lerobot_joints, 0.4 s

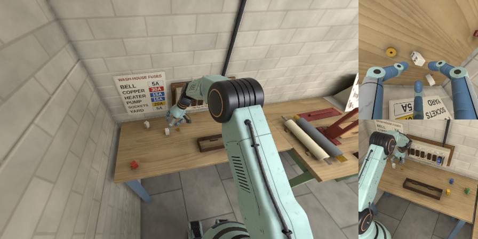R joints -12 46 75 29 55 -104, 566 234 920, -7 41 -91, -15 90 42, 46, tips 0 -31 146, 27 15 146, -26 15 147. Torso joints 286. Base. Head -3 48. Camera 51 207 1535, 66 -3 -75, -4 -100 0
{"j1.pos": -12.3, "j2.pos": 45.7, "j3.pos": 74.6, "j4.pos": 28.6, "j5.pos": 54.7, "j6.pos": -104.2, "grip.pos": 32, "thumb_x.pos": 0.0, "thumb_y.pos": -31.1, "thumb_z.pos": 146.5, "index_x.pos": 26.9, "index_y.pos": 15.3, "index_z.pos": 146.3, "middle_x.pos": -26.3, "middle_y.pos": 15.4, "middle_z.pos": 146.7, "t1.pos": 286.0, "forward.pos": 0.0, "left.pos": 0.0, "turn_left.pos": 0.0, "pan.pos": -2.5, "tilt.pos": 48.3}

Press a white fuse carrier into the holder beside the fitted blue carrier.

{"j1.pos": -12.5, "j2.pos": 46.9, "j3.pos": 74.4, "j4.pos": 29.5, "j5.pos": 53.9, "j6.pos": -105.0, "grip.pos": 32, "thumb_x.pos": 0.0, "thumb_y.pos": -31.2, "thumb_z.pos": 146.5, "index_x.pos": 26.6, "index_y.pos": 14.8, "index_z.pos": 146.2, "middle_x.pos": -26.0, "middle_y.pos": 15.5, "middle_z.pos": 146.8, "t1.pos": 286.0, "forward.pos": 0.0, "left.pos": 0.0, "turn_left.pos": 0.0, "pan.pos": -2.5, "tilt.pos": 48.2}
